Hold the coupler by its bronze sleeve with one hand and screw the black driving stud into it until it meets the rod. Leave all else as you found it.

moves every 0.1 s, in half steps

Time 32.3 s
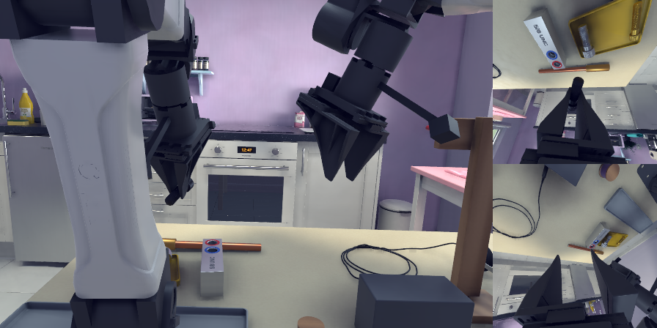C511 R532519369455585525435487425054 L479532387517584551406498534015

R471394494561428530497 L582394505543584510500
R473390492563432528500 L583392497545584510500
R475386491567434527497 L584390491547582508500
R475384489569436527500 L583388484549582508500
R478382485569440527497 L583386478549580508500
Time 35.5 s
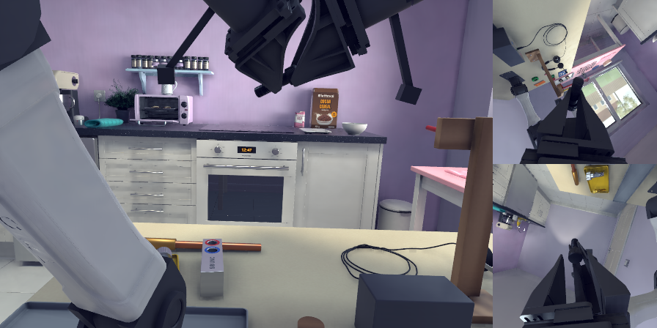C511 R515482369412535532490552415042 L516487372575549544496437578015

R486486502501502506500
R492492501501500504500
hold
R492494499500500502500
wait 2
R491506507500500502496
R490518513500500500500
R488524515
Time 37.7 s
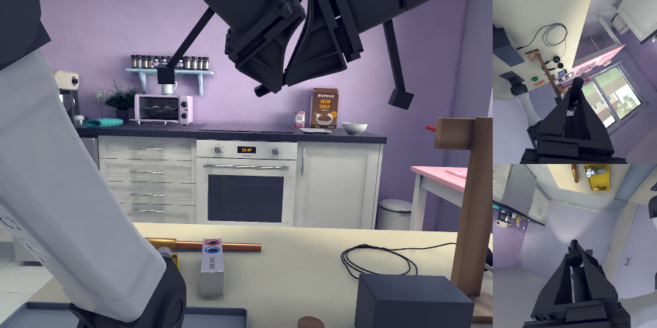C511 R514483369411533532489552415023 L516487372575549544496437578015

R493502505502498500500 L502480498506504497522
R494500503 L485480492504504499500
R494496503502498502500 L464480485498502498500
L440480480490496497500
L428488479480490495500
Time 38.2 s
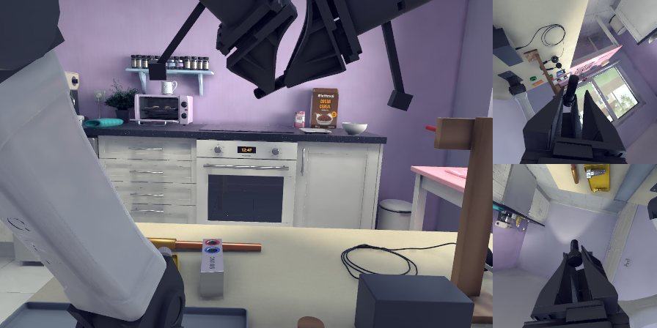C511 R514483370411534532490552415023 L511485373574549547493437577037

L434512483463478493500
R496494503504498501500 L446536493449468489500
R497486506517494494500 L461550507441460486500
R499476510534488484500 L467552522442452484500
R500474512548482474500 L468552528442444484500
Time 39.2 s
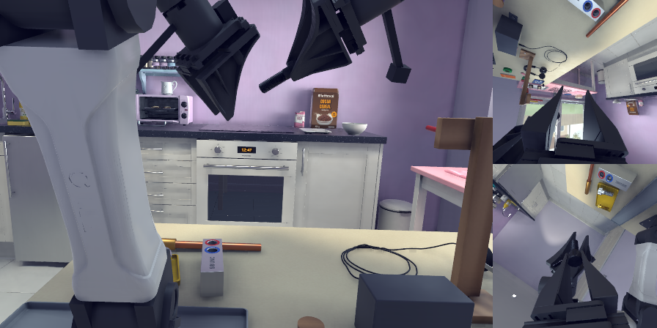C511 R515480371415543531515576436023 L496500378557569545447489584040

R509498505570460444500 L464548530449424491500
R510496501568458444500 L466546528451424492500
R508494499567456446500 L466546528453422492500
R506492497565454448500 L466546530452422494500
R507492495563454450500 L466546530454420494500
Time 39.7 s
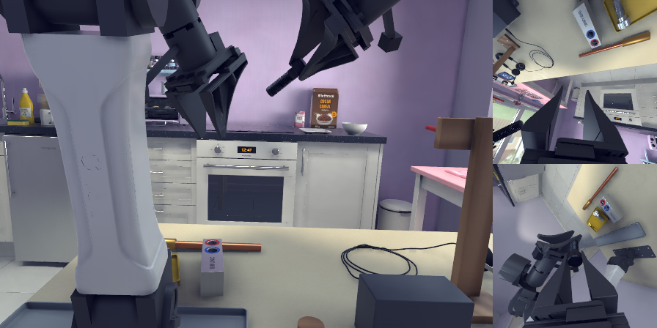C511 R516481372423556530548582470023 L491509382544580541420514558040

R505494493559454449500 L466546530456418496500
R503494492555454453500 L468544532460418497500
R501496490548458458500 L469542534464416499503
R503498492539466467500 L469542536466414500500
L469544538466414500500
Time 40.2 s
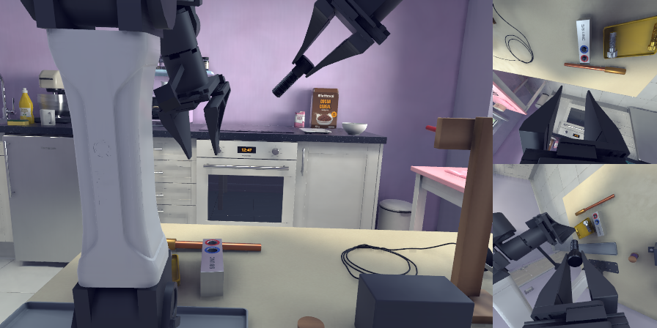C511 R517480370431566529570571503023 L487518385530589535405526516043

L469546540467412502500
L469546540469412504500
L468544542473412505500
L468544544477412507500
L466544546479410509500
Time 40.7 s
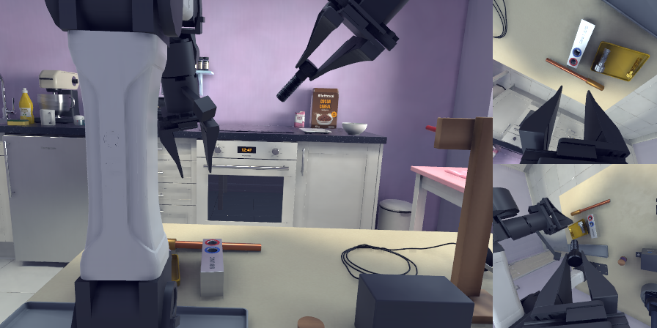C511 R518482370434569529574566511023 L484527389515596525408523469043

L464548548480410512500
L462550547482410514500
L459552549486408514500
L455552549488408517500
L453552550490408519500
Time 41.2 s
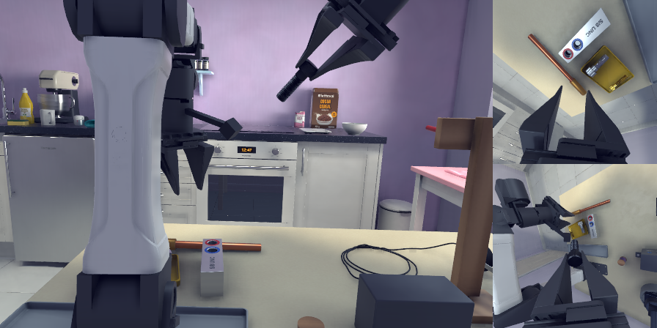C511 R518482370434569529574566511023 L479536395500599515430511429043

L451556550491408521500
L449558550493410523503
L445558549497410526500
L444558547500412528500
L442562545502414529500
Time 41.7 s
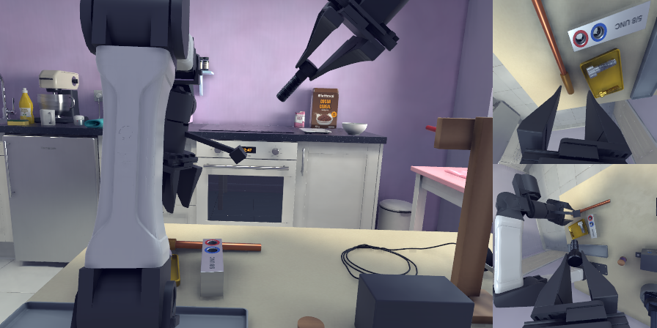C511 R518482370434569529574566511023 L473547400485599503469498405046

L442566541504420529500
L451570534505436525500
L461572523504452519500
L472560513
R492486501
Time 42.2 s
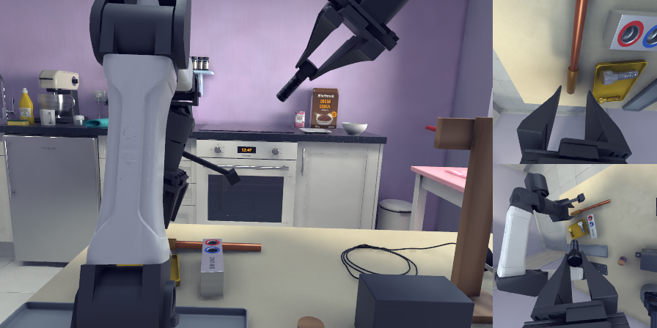C511 R518482370434569529574566511023 L467556404474596498501498400046

R492484501505500505500 L487524506501490506500
R494482501503500506500 L493508507501494504500
hold
L496506501500498502500
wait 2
L504532501499490490496
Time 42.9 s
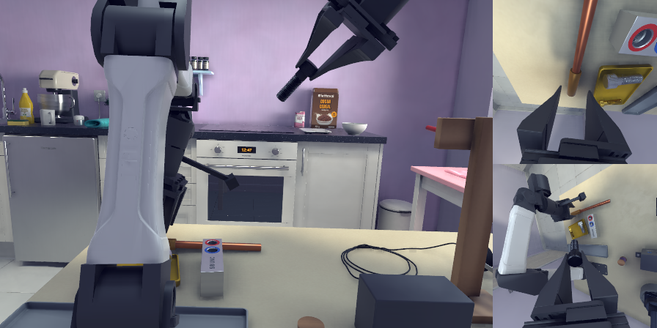C511 R518482370434569529574566511023 L467558405473596498504499400046

L512556502499486480500
L514568502499484476500
L514574500497484477500
L512566502
L509552505
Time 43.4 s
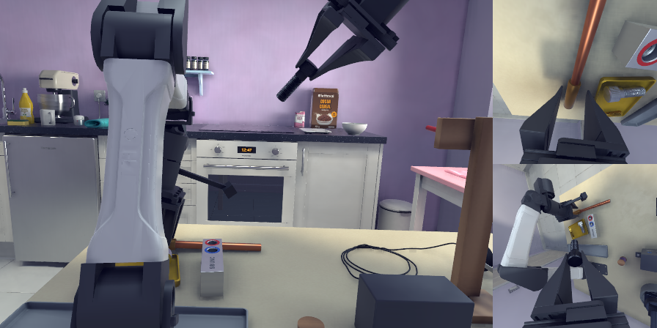C511 R518482370434569529574566511023 L468565405481598496509497400042

L507536505501494492500
L504528502
hold
L500522498499496496492
hold
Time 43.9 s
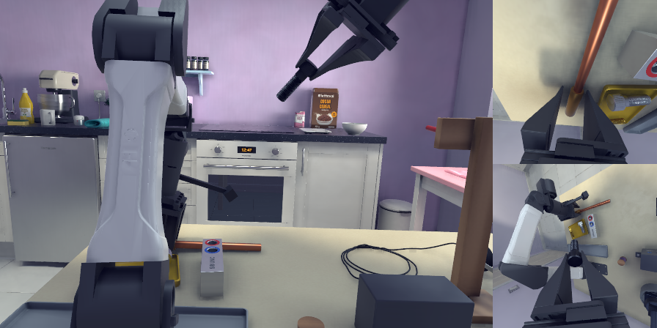C511 R518482370434569529574566511023 L469567406483599498510499400034

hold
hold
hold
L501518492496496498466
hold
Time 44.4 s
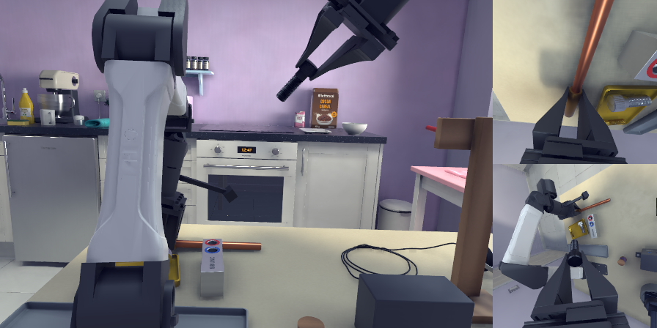C511 R518481370434569529574566511023 L469567406483599498510499400021

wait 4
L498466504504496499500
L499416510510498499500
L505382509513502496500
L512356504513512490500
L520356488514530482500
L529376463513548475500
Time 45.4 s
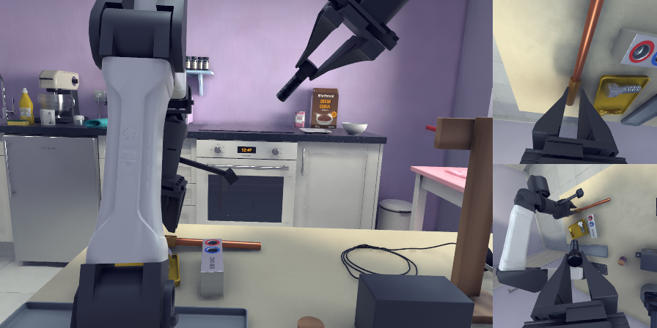C511 R518481370434569529574566511023 L469555408485599502507503400016

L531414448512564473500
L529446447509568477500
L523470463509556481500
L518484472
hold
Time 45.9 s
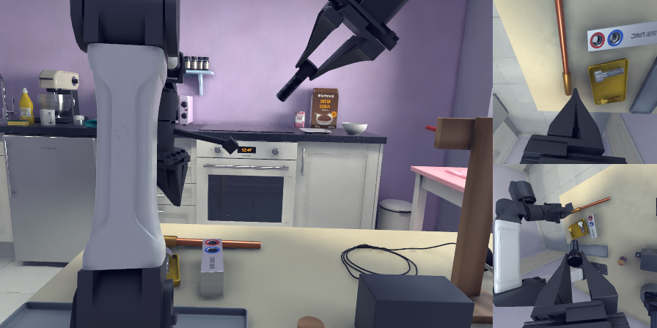C511 R518481370434569529574566511023 L473544402498599510479510403000

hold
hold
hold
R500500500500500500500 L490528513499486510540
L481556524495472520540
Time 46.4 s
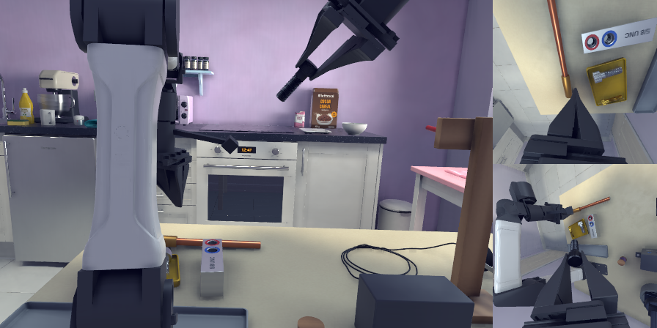C511 R518481370434569529574566511023 L474544401500599510475510404006

L471576535494460528540
L463590540494454531500
L462592546496452532500
L460584547498452532500
L467560540502460529500
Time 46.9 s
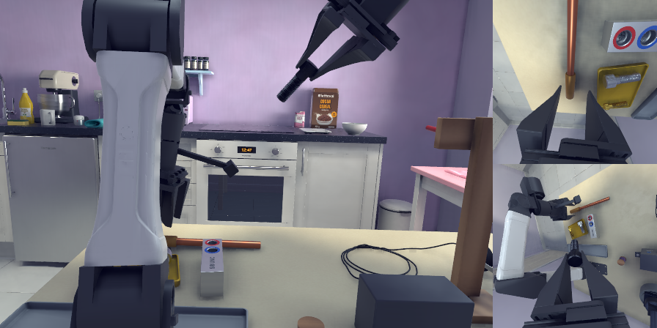C511 R519482370434570529575566511023 L469555407484599506493505400046

hold
L484518518502482512500
L491506509503490506500
hold
hold
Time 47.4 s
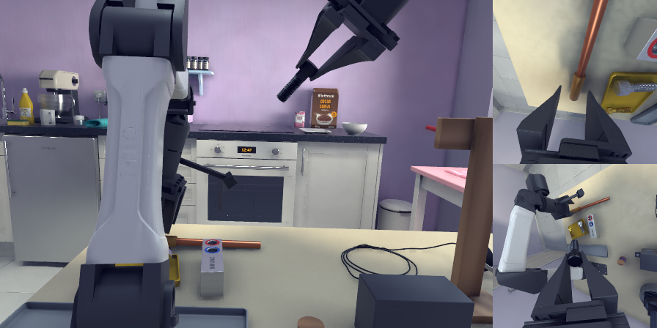C511 R519482370434570529575566511023 L467559410477597505504506400046

L500530498499492496496
L503552494499488490500
L503564492498488488500
L505566491498488488500
L502558498
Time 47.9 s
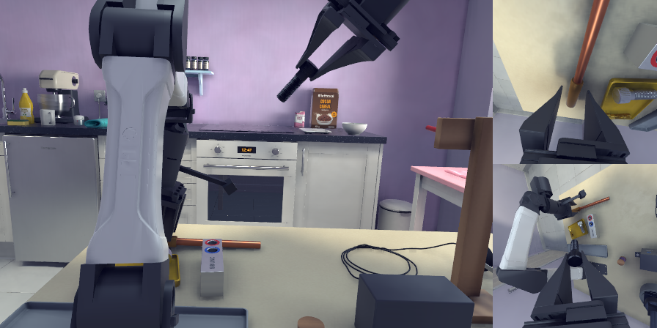C511 R519482370434570529575566511023 L467564409480598504507505400042

L501548504501492492500
L501538504
hold
hold
L500520498499496496492
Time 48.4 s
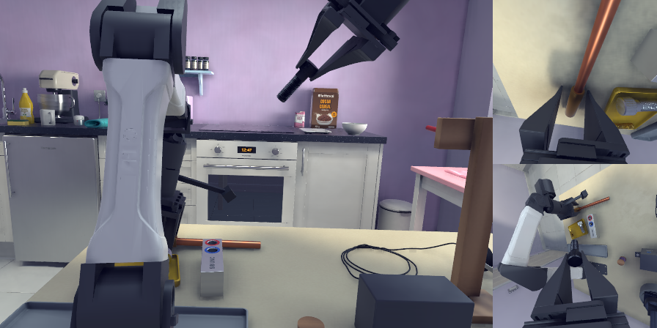C511 R519482370434570529575566511023 L467568409482598505508507401042

hold
hold
L500520502498496498500
L500520502498496498466
hold
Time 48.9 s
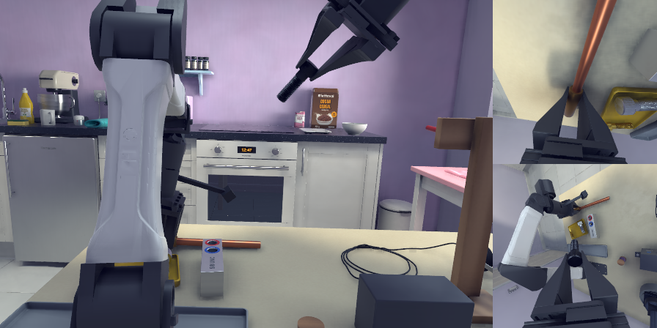C511 R519482370434570529575566511023 L468568409482598504509506401021

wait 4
L497464508506496499500
L498412514512498500500
L505378511515504496500
L511354507515512492500
L520346499520530486500
L529358481519548480500
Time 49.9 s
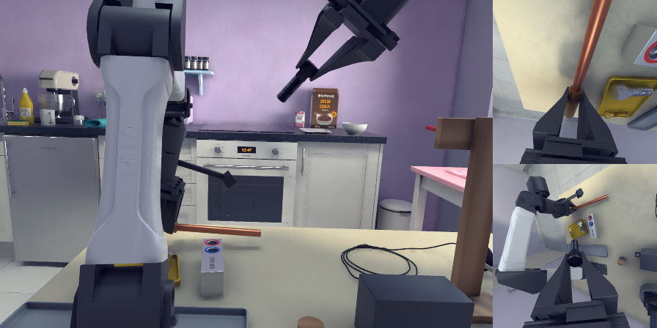C511 R519482370434570529575566511023 L468557410483598507506508401021

L535392464517566478500
L536424454517578478500
L536436454519584478500
L536442454525588479500
L536442454527590481500
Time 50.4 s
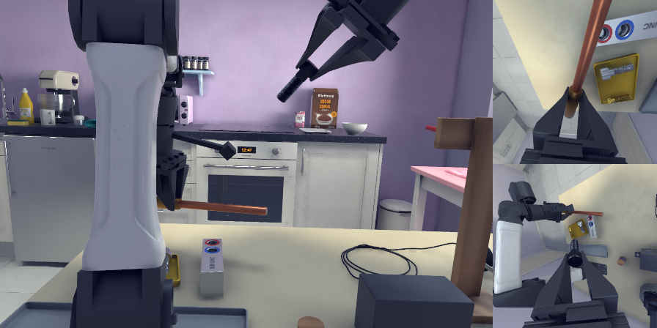C511 R519482370434570529575566511023 L471545403496599516472514405021

L533442460532590484500
L531440464538590487500
L529442465540590489500
L525444465543588491500
L524446469545588494500
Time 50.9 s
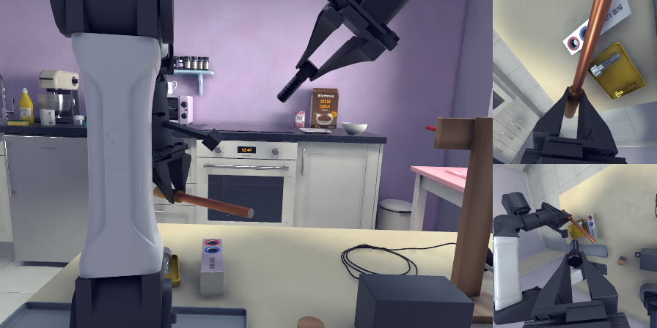C511 R519482370434570529575566511023 L474538396511596527435528429021

L522448471547586496500
L521450475549584498500
L519450478550584500500
L519452480554582503500
L518454482556582505500
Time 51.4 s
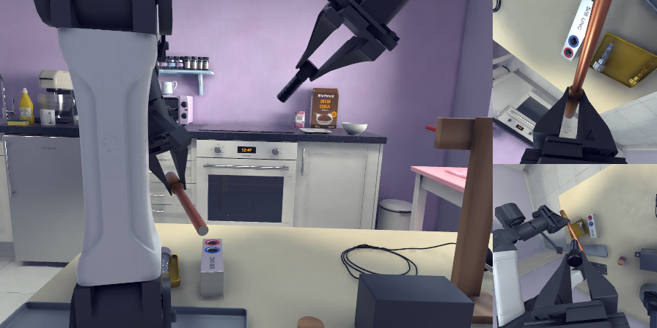C511 R519482370434570529575566511023 L475533391525589539412538470021

L516454486558580507500
L515454490559578512500
L515454494563576514500
L515452496564574516500
L516452498566574517500
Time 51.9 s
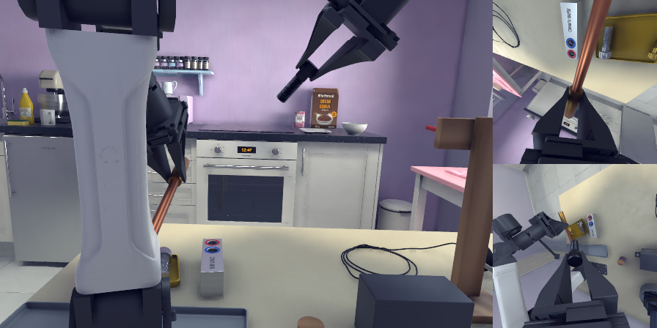C511 R519482370434570529575566511023 L476528388537579549407533517021

L516450502570572519500
L515448506572570521500
L517446508574570524500
L517444512575568526500
L518440514579566528500
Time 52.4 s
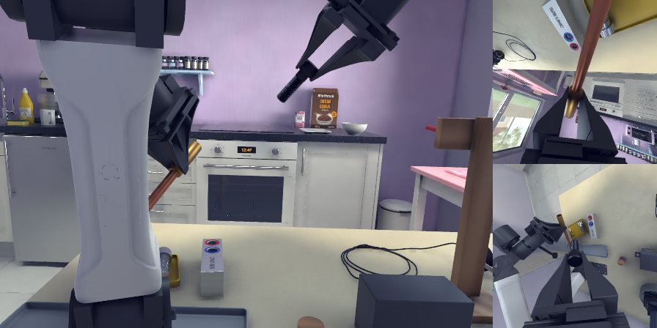C511 R519482370434570529575566511023 L478522387548567556418511556021

L520438517581564531500
L520434515583562531500
L522428517584560533500
L522424517588558534500
L522420517590558536500
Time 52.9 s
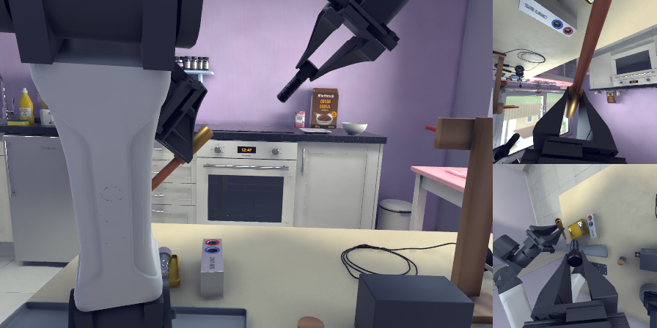C511 R519482370434570529575566511023 L480516386557555562439477576021

L524418515592556538500
L527414512594554538500
L529410510596552541500
L533408506594550540500
L538408503586542537500
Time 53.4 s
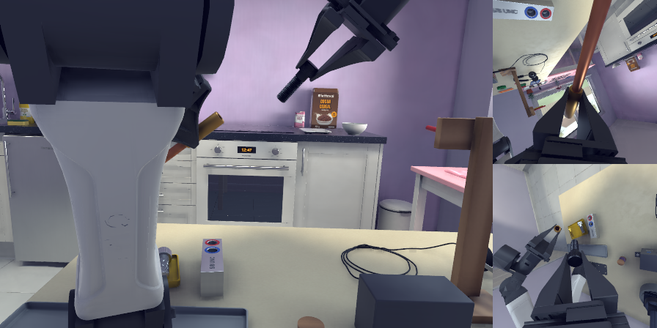C511 R519482370434570529575566511023 L484508385565542564466441573021

L544412500572532534500
L549418498559524526500
L549426496
L534438502
hold
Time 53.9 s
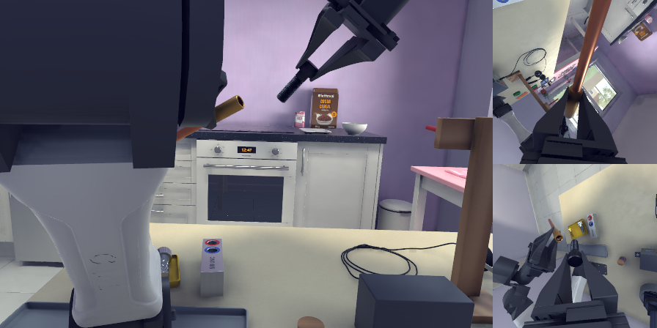C511 R519482370434570529575566511023 L492500382570533563482422561021

L502462514523500509500
L498464514
L498462514523502507500
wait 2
R484494500499498506500
R472490498499496510500 L500462512
R462490499498496514500
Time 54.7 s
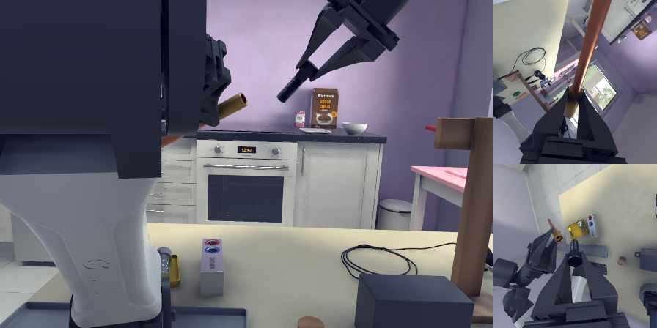C511 R518482370434570529575566511023 L492499382570533563482423561021

R456490500498496514500
R451486502498496516500
R449480502498496518500
R449476502499496520500
R452472500499496522500
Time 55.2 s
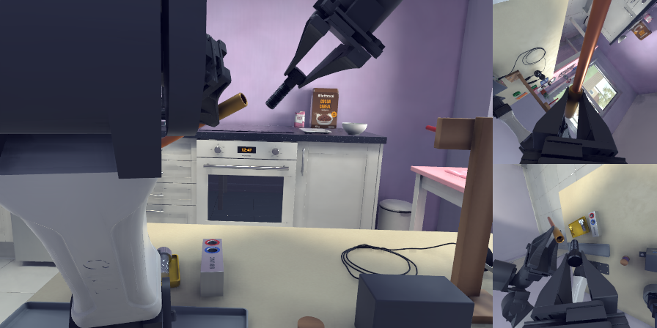C511 R514484370433570526574567511023 L492499382570533563482423561021

R452472500
R452472500499498520500
R454474500499498520500
R456474500
R464476497
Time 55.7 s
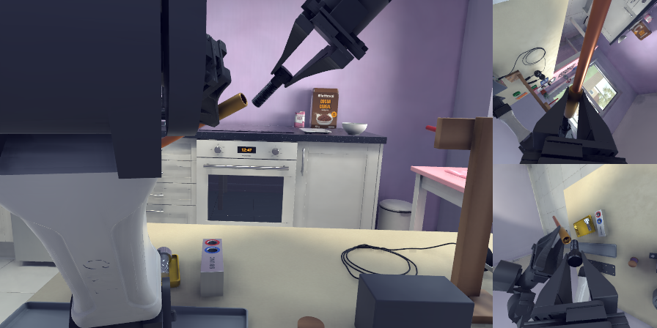C511 R510484371430567525571570511023 L492499382570533563482423561021

hold
R478474497
R486474498503498510500
hold
R488476498
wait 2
R492468499506500513500
R496462499508502513500
R498462500
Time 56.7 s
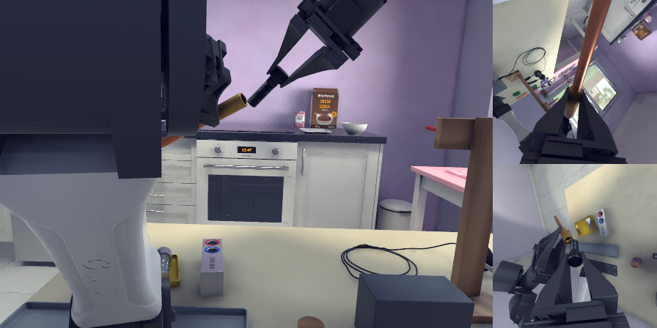C511 R509484371429566525570571511023 L492499382570533563482423561021

R498464500508502513500
R498466498
R498466498507500511500
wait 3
R498438498510502517500
R496420499513502524500
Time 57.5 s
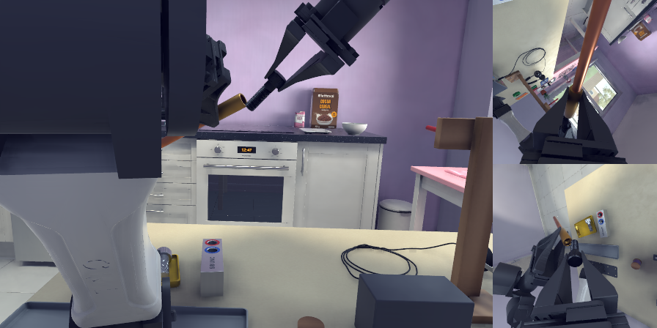C511 R508485371430566526570570511023 L492500382569534564482423561021

R496416499
R496416499513502526500
hold
hold
hold
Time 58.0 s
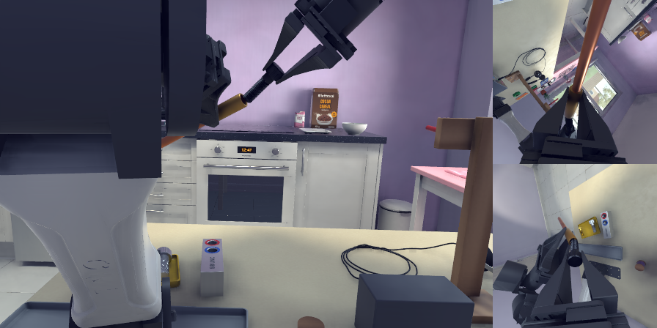C511 R507482372428564527568572512023 L492500382569534564482423561021

R501438496
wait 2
R492466499507502511500
R482488502505502507500
R477492505
R474492511
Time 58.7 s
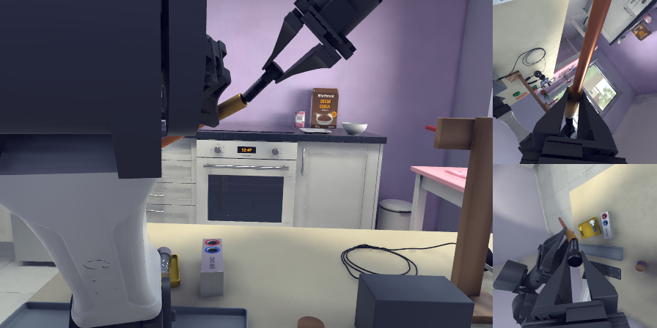C511 R507482372428564528568572512023 L492500382570534564482423561021

R480500516501502504500
R488506519498502502500
R491502519498502502500
hold
R491500507500502500500
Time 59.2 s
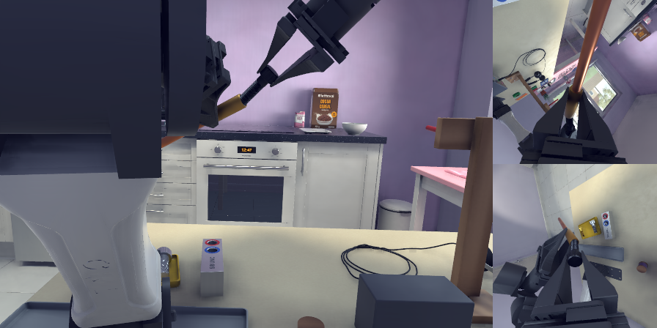C511 R506483373428564527568572512023 L492500382569534564482423561021

R488494496502502500500
R491474491507502507500
R496456487510500515500
R500456500509502523500
R505460507508502531500
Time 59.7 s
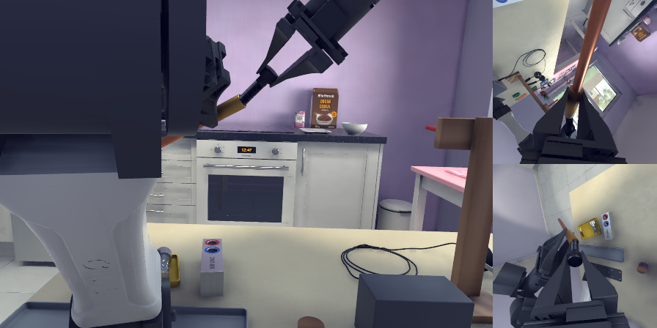C511 R505483372428563528568572513023 L492500382569534564482423561021

R507462511509500537500
R505468511511500542500
R498470502512498544500
R491472495514500546500
R487472494514500544500
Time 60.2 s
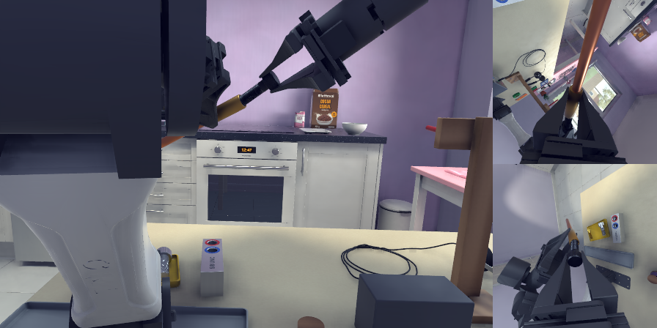C511 R507485372419550531556581517023 L492500382569534564482423561021

R489472493513500542500
hold
R492464497 L507456509526508505500
hold
L509454509
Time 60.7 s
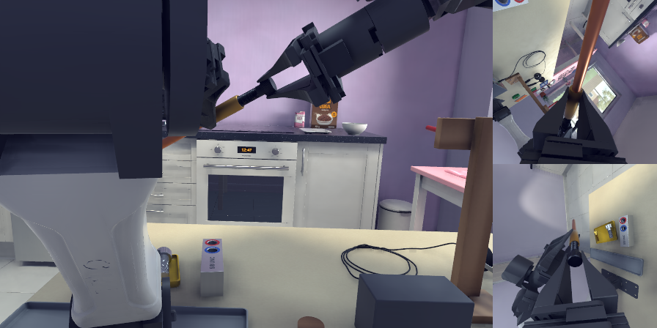C511 R506486372415541533549585520023 L491500383568535565482423561021

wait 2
R501492494461520521500 L509448511528508506500
R507518491416540525500 L507444511529508506500
R505522489376556537500
R504520486347566545500
R500516484332572553500
